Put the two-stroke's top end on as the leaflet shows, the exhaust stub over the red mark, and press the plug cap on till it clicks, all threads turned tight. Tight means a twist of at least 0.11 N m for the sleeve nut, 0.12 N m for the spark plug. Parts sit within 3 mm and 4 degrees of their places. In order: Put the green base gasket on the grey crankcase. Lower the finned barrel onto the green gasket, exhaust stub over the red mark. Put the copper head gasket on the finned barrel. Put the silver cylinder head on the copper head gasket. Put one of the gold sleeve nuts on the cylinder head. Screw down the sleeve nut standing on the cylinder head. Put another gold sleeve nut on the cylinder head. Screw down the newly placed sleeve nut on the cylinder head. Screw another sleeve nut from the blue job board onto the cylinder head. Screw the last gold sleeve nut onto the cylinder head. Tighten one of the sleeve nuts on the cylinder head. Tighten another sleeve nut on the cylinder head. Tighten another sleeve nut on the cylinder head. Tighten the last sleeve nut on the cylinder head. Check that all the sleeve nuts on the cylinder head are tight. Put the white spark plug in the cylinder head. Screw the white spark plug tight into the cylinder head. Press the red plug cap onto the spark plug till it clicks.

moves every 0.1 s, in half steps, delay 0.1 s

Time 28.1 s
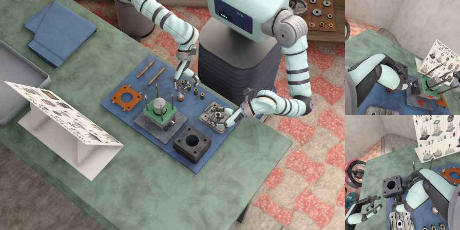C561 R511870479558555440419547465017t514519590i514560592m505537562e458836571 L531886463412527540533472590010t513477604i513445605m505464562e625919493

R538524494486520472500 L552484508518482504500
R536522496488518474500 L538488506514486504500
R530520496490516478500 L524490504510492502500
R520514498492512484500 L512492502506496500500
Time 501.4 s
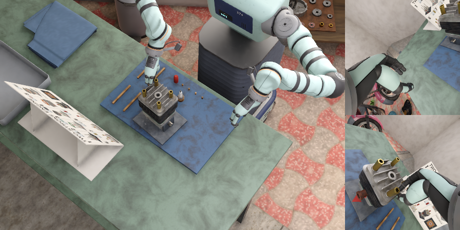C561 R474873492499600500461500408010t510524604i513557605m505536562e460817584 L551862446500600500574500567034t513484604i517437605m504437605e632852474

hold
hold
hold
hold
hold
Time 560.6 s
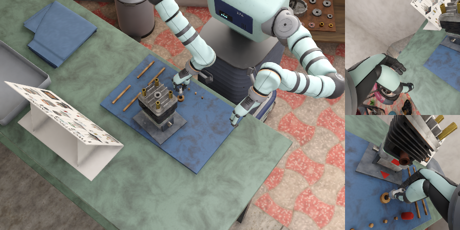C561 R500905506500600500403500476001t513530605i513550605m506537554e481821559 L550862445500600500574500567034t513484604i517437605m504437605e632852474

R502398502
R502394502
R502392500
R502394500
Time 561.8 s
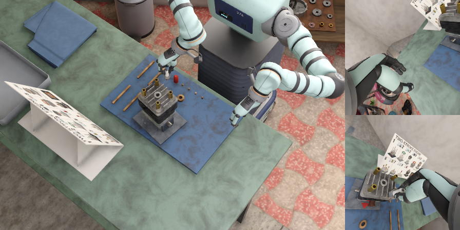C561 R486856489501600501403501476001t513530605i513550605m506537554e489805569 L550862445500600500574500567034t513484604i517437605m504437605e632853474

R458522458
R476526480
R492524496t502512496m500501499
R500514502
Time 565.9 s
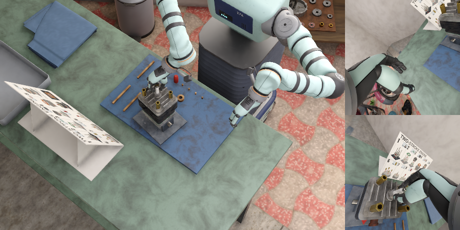C561 R479868481499600500403499476009t514525605i513555606m506538553e487815560 L550862445500600500574500567040t513487605i520435605m506434605e632852474

Rm499500505
Ri500501500m499499504 Lt501487498i499506499m500506499
Rm500500502 Lt500498500i500501500m500501500
Rm500500502 Lt500501500i500499500
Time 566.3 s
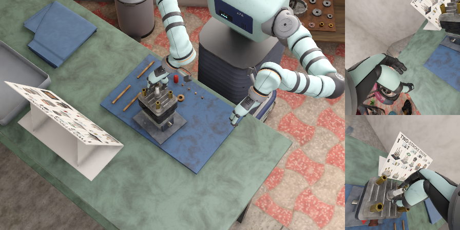C561 R479868481499600500403499476019t513518605i513561606m505537560e487815561 L550862445500600500574500567028t513480604i520440605m506439605e632852474

hold
hold
Rm500500501 Lm500499500
R500488504
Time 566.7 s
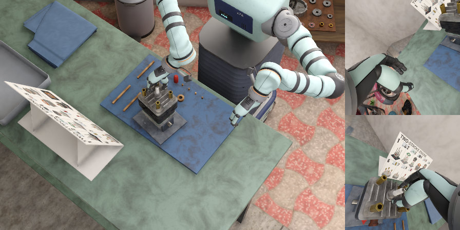C561 R479868481499600500403499476019t513517605i513561606m505537562e487815561 L550862445500600500574500567033t513483604i520438605m506438605e632852474

R500472504
R496454508498498500500
R492440518494496498500
R478446540486494494500
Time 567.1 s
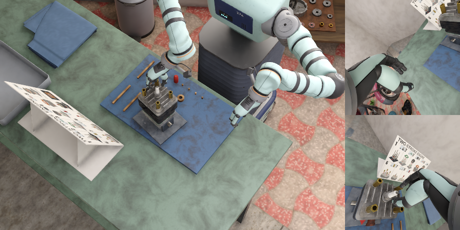C561 R478859482500600498403499475019t513517605i513561606m505537562e487812564 L551862445500600500574500567033t513483604i520438605m506437605e632852474

R460470568478488490500e410476588
R448486586472484488500 L490494510500498500500
R443494594470484486500 L476492516500494500500
R445498592470484484500 L458490522498488500500
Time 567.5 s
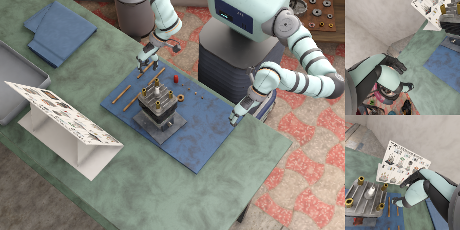C561 R469855495508598481406501466019t513517605i513561606m505537562e471808581 L549861446500600500574500568033t513483604i520438605m506437605e631852473

R448498590470482484500 L438488532500482500500
R446498590472482486500 L422486540500480500500
R446498590472484486500 L414484544500476500500
R450498584472486486500 L410484548500474500500
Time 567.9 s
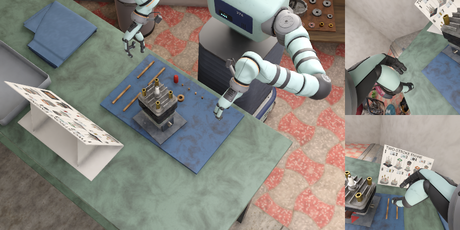C561 R458855514522589461412501453019t513517605i513561606m505537562e452816612 L534859453501600500563500577033t513483604i520438605m506437605e619849470

R458498572476486488500 L410484548498476500500
R468498554484488492500 L410484548500476502500
R480498534490494494500 L412484546500474502500e396470521
R492498518494496496500 L414486544500474502500
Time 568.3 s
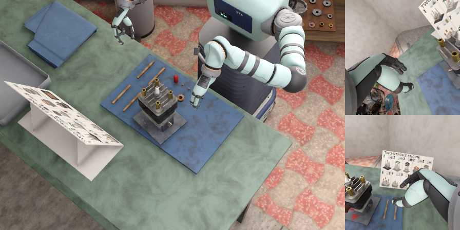C561 R449854529533579449416499445019t513517605i513561606m505537562e448829638 L511856465501600500545500590033t513483604i520438605m506437605e590838473

L412490544500476502500
R502496502500500500500 L412494546500476502500
L416504546500476502500
L424510542500478502500
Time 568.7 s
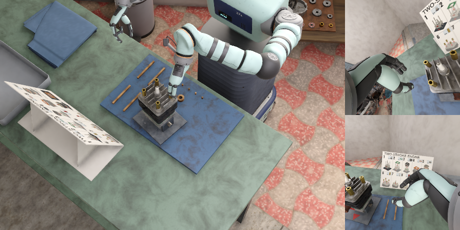C561 R448854529534579448417500444019t513517605i513561606m505537562e448830640 L493855473501600500529499596033t513483604i520438605m506437605e573832481

L434514534500480502500
L452514524500486502500
L472508516500492502500
L488504508500494502500
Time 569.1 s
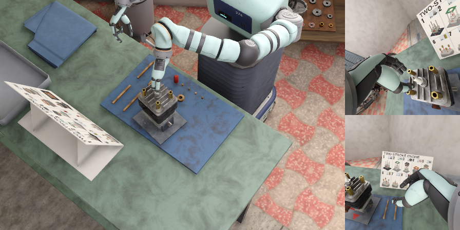C561 R448855530534579448417500444019t513517605i513561606m505537562e448830640 L479858480501600500516500599033t513483604i520438605m506437605e557831493

L498500504
hold
hold
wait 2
R504496500 L506498498
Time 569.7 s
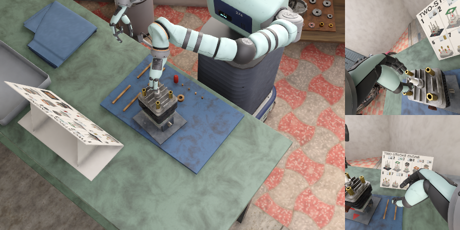C561 R448854530534579448417500444019t513517605i513561606m505537562e448830639 L478859481501600500514500599033t513483604i520438605m506437605e554831496

R506496498
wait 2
R504498500
hold
L506500500m500501500
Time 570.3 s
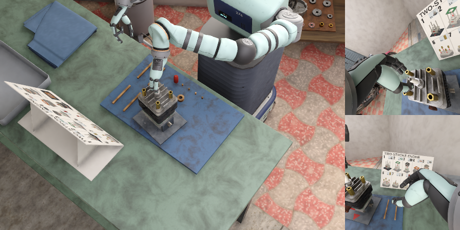C561 R449855529534579448417500444019t513517605i513561606m505537562e448830639 L478859480501600500514500599033t513483604i520438605m506437605e554832495

L506510500500498502500
L506524500500494502500e494520494
L506536500500492500500
L506540502500492500500
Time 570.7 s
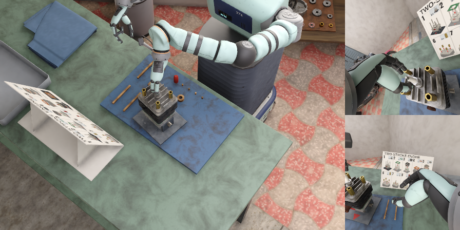C561 R449854529534579448417500444019t513517605i513561606m505537562e448829639 L478864480500600500510500599033t513483604i520438605m506438605e555834494

L506538502
L504528500500498502500
L504520500
L504512502
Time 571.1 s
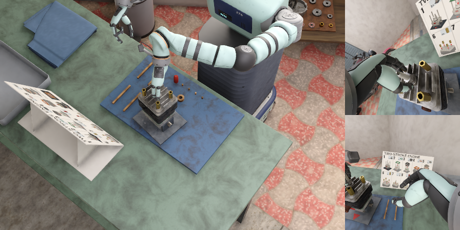C561 R449855529534579448417500444019t513517605i513561606m505537562e448830639 L479872480499600500508500600033t513483604i520438605m506438605e555838492

hold
hold
L504496500t500499500i500501500m500501500
Lt500493500i500506500m500507500
Lt500488500i500511500m500512500
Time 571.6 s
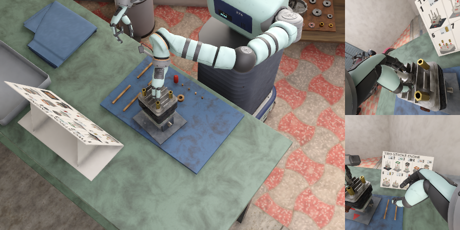C561 R449855529534579448417500444019t513517605i513561606m505537562e448830639 L479873480499600500508500600032t513483604i520438605m506439605e555838492

Li500511500
Lt500496499i500502499m500502499
Lt501493498i499502499m499502498
Lt501486495i499504498m499505497
Li499506498
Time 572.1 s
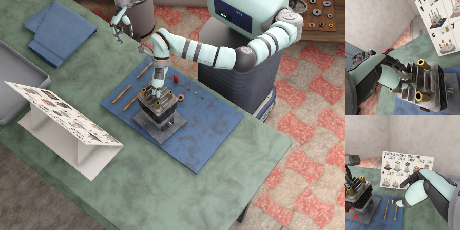C561 R449855529534579448417500444019t513517605i513561606m505537562e448830639 L479873480499600500508500600018t513476604i520445605m505446605e555838492

Lt501486495i499508498m500508497
L504496500500520500500t501487496
L504496500500546500500
L504496500500572500500
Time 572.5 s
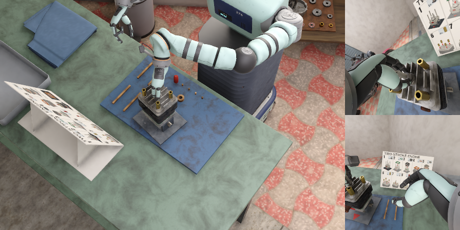C561 R449855529534579448417500444019t513517605i513561606m505537562e448829639 L479873480500600500519500598016t513474604i520445605m505446605e558840488

L504496500500594500500
L504496502500604500500
L504496502500606500500
L504496502500606500500
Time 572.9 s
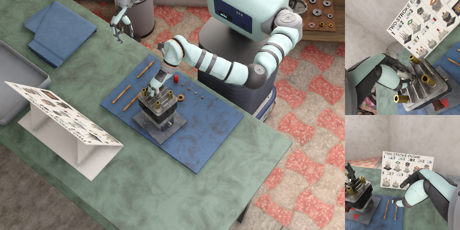C561 R449855529534579448417500444019t513517605i513561606m505537562e448830639 L479873480500600500572500569016t513474604i520445605m505446605e566850480

L504496502500606502500
L504496502500608502500
L504496502500606500500
L504496502498590500500
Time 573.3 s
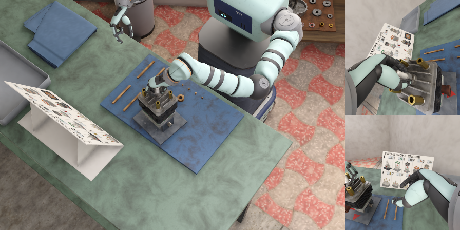C561 R449855529534579448417500444019t513517605i513561606m505537562e448830639 L479873480500600501600500494016t513474604i520445605m505446605e568860478

L504496504498570502500
L506496504500542500500
L506496502500516500500
hold
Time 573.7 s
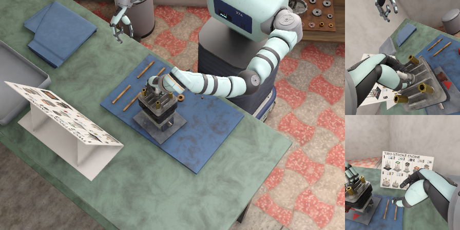C561 R449855529534579448417500444019t513517605i513561606m505537562e448830639 L478873480500600501583501444016t513474604i520446605m505446605e560859482

hold
Lt500492498i499504499m500504499
Lt500499500i500501500m500501500
R504496502 Lt500501500i500499500m500499500
Lt500501500i500498500m500499500
Lt500502500i500498500m500498500
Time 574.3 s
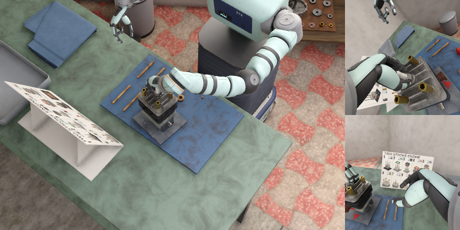C561 R449855529534579448417500444019t513517605i513561606m505537562e449830639 L479873480500600501582501443019t512476604i520444605m505445605e560859483

Lt501502500i500497500m500498500
Lt501506500i500495500m500494499
Lt500506500m500495500
Lt500505500i500497500m500496500
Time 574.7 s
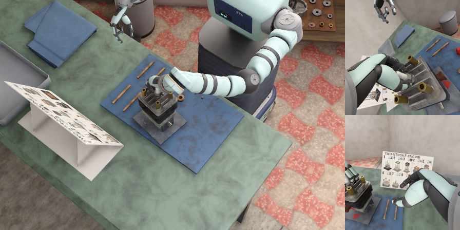C561 R449855529534579448417500444019t513517605i513561606m505537562e448830639 L479873480500600501582501443027t513480604i520440605m505441605e560859483

hold
L504496502500490500500
L504496502500466500500
L504496500500440500500e528516480
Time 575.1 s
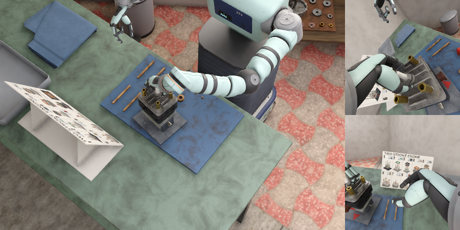C561 R449855529534579448417500444019t513517605i513561606m505537562e448830639 L479873480500600501586500449032t513483604i520438605m505438605e562860481

L504496500500416500500
L504496500500400500500
L504498502500396500500
L502496502500394502500
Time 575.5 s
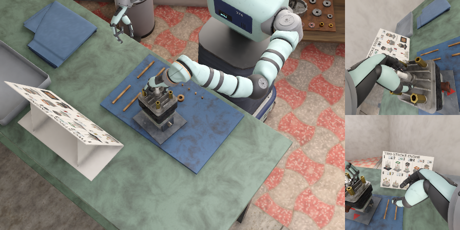C561 R449855529534579448417500444019t513517605i513561606m505537562e448830639 L479873480501600500600499504032t513483604i520438605m505438605e568859477

L502496502500394502500
L502498502502394500500
L502496502502394500500
L502496502500400500500
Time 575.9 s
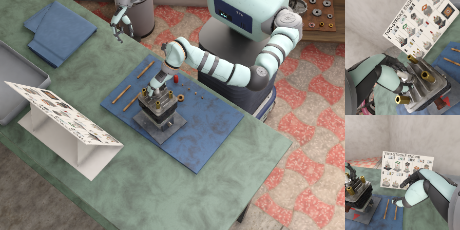C561 R449855529534579448417500444019t513517605i513561606m505537562e448830639 L479873480500600500566500575032t513483604i520438605m505438605e565848481

L502496502498418500500
L504494502500444502500
L506496502500474502500
L504498502500494500500
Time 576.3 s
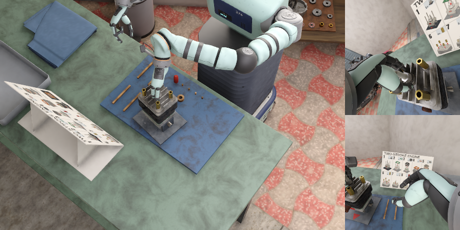C561 R448855529534579448417500444019t513517605i513561606m505537562e448830639 L479873480499600500510500599032t513483604i520438605m505438605e556838491

L504498500
hold
hold
hold
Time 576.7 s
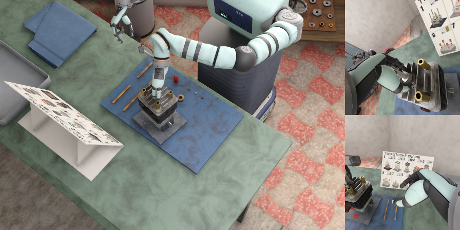C561 R449855529534579448417500444019t513517605i513561606m505537562e448830639 L479873480500600500508500600032t513483604i520438605m505438605e555837492

hold
Lt500495500i500505500m500504500
Lt500490500i500510500m500510500
Lt500495500i500505500m500505500
Lt500494499i500503499m500503499
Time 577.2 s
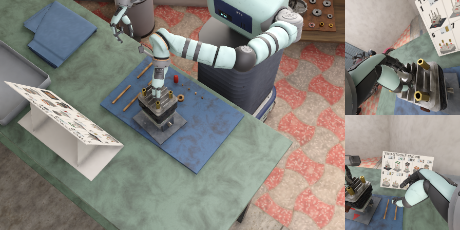C561 R449855529534579448417500444019t513517605i513561606m505537562e448830639 L479873480500600500508500600024t513479604i520443606m505442605e555837492

Lt501489497i499505498m500504498
Lt501485495i499507498m500506497
L504496500500508500500i499507498m500506498
L504496500500532500500i499508498m500506498
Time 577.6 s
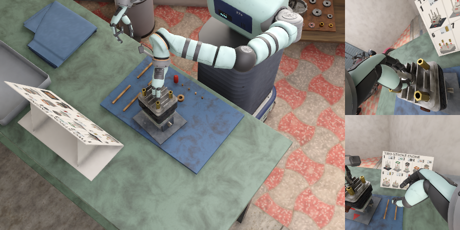C561 R449855529534579448417500444019t513517605i513561606m505537562e448830639 L479873480500600500509500600016t513474604i520445605m505446604e555837492

L504496500500560500500t501487496e532542458
L504496500500584500500
L504496500502600500500
L504496502500606500500
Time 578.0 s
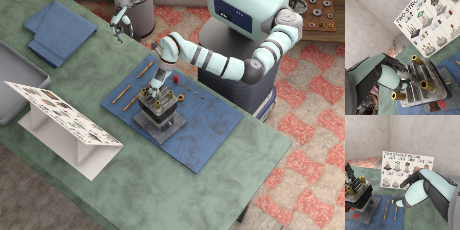C561 R449855529534579448417500444019t513517605i513561606m505537562e449829639 L479873480500600500565499576016t513474604i520445605m505446604e565848481

L504496502500606502500
L504496502500606502500
L504496502500606500500
L504496502500606500500
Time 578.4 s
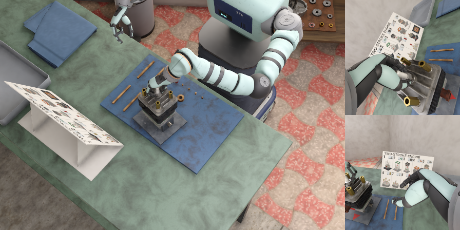C561 R449855529534579448417500444019t513517605i513561606m505537562e449829639 L479873480500600500599500515016t513474604i520445605m505446605e569858477

L504496502500600500500
L504496502500582500500
L504496504498556502500
L504494504498528502500
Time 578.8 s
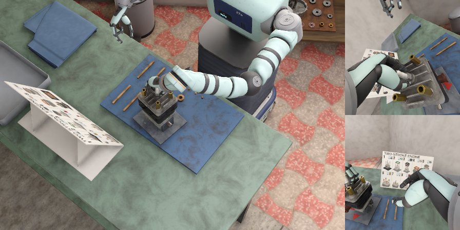C561 R449855529534579448417500444019t513517605i513561606m505537562e449829639 L478873480500600501586500450016t512474604i520445605m505446605e562860481

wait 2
Lt502489497i499506498
Lt501495499i500503499m500502499
Lt500501500i500499500m500499500
L506496502
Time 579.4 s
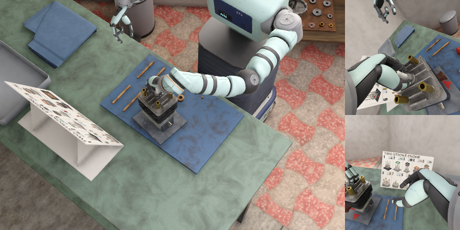C561 R449855529534579448417500444019t513517605i513561606m505537562e449829639 L478873480500600501582501443017t512475604i520445605m505446605e560859483

Lt500501500i500498500m500498500
Lt500502500i500497500m500498500
Lt500505500i500495500m500495500
Lt501506500i500495500m500495500
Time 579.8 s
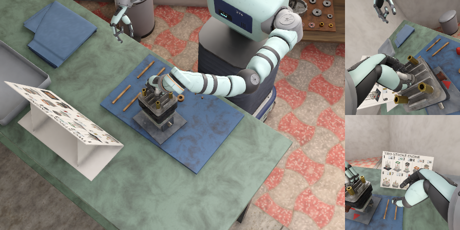C561 R449855529534579448417500444019t513517605i513561606m505537562e449829639 L479873480500600501582501443023t512478604i520442605m505442605e560859483

Lt501505500
hold
L504496502500498500500t500502500
L504496502500480500500
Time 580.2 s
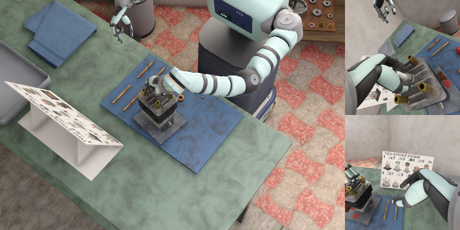C561 R449855529534579448417500444019t513517605i513561606m505537562e449829639 L479873480500600501583500444032t513483604i520438605m506438605e560859483

L504496500500454500500
L504496500500426500500
L504496500500406500500e534500478
L504498502500398500500
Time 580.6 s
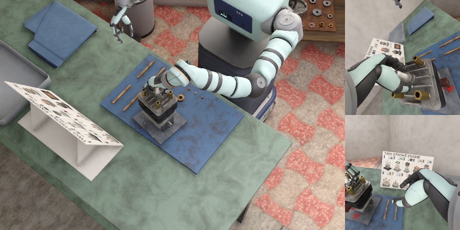C561 R449855529534579448417500444019t513517605i513561606m505537562e448830639 L479873480500600500600499493032t512483604i520438605m506438605e568860478

L502498504502394502500
L502496504502394502500
L502496502502394500500
L502496502500394500500
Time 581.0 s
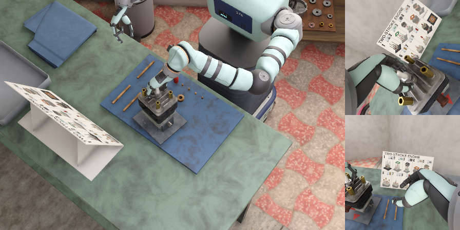C561 R449854529534579448417500444019t513517605i513561606m505537562e448830639 L479873480500600501580500560032t512483604i520438605m506438605e568853478

L502496502500394500500
L502496500500410500500
L504494500500432500500
L504494502500458500500
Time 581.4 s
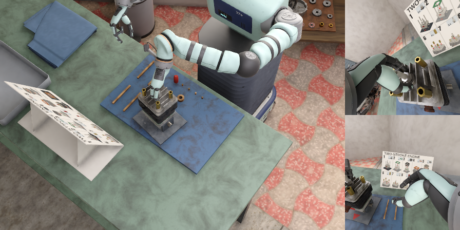C561 R449855529534579448417500444019t513517605i513561606m505537562e448830639 L479873480500600500514500599032t512483604i520438605m506439605e556838490

L504498502
hold
hold
hold
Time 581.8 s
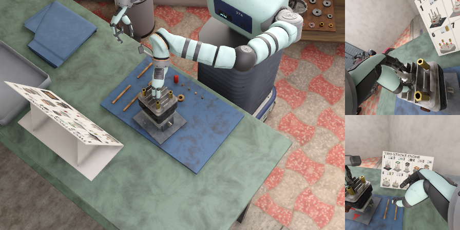C561 R449855529534579448417500444019t513517605i513561606m505537562e448830639 L479873480500600500508500600032t512483604i520438605m506438605e555837492

L504496502
Lt500499500i500501500m500501500
Lt500493500i500507500m500506500
Lt500488500i500511500m500511500
Lt500493500i500506500m500506500
Lt501496499i500501499m500501499
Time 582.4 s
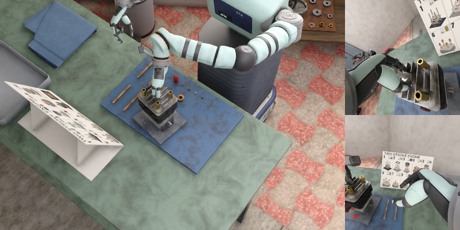C561 R449855529534579448417500444019t513517605i513561606m505537562e448830639 L479873480500600500508500600021t512478604i520444605m506444605e555837492

Lt501492497i499503498m500502498
Lt502486496i499506498m499505498
L504496500500520502500
L504496500500546502500i499508498m500506498
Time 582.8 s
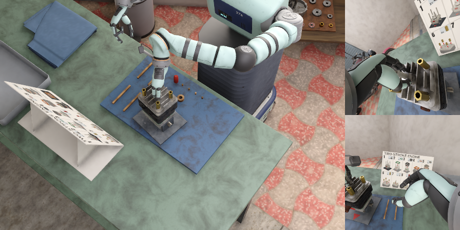C561 R449855529534579448417500444019t513517605i513561606m505537562e448830639 L479873481500600500510500599016t513474604i520445605m505445604e555837492

L504496500500572500500t501487496m500507498
L502496500500594500500i499509498
L502496500500604500500
L504496502500606500500
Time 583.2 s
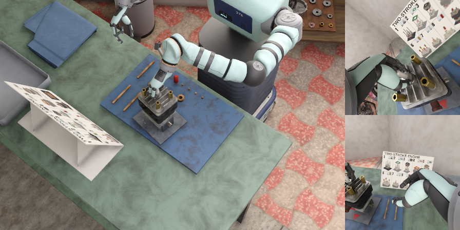C561 R449855529534579448417500444019t513517605i513561606m505537562e448830639 L479873480500600501565500576015t512474604i520445605m505446605e564846482

L504496502500606500500
L504496502500606500500e504554494
L504496502500606502500
L504496502500606502500
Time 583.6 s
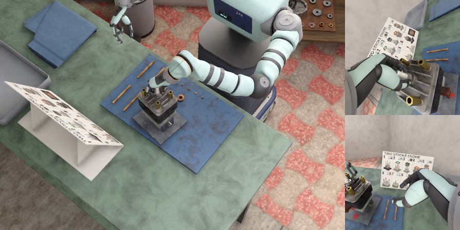C561 R449855529534579448417500444019t513517605i513561606m505537562e448830639 L479873480500600501600500495015t512474604i520446605m505447605e568860478

L504496504498592500500
L504496504498570500500
L504496504498540502500
L506496504498516500500
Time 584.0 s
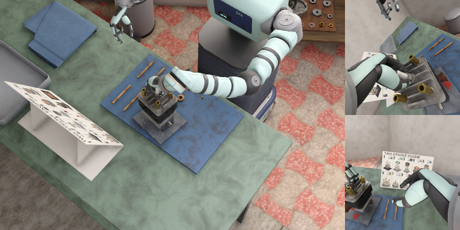C561 R449855529534579448417500444019t513517605i513561606m505537562e448830639 L478873480500600501584501446015t512474604i520446605m505447605e561860482

hold
hold
L506496502500500500500
hold
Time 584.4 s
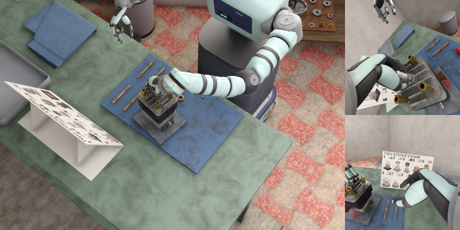C561 R449855529534579448417500444019t513517605i513561606m505537562e449830639 L478873480500600502582501443015t511474604i520446605m505447605e560859483

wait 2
Lt504487496i499507498
Lt502494498i499503499m500503499
Lt500501500i500499500m500499500
hold
Lt500501500i500498500m500498500
Lt500502500i500498500m500498500
Lt500503500i500497500m500497500
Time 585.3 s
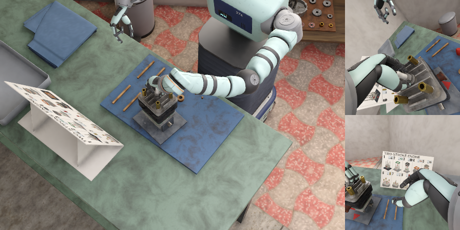C561 R449855529534579448417500444019t513517605i513561606m505537562e449830639 L479873480500600502582501443019t511476604i520444605m505444605e560859483

Lt501507500i500494500m500493500
Lt502506500m500494500
Lm501497500
hold
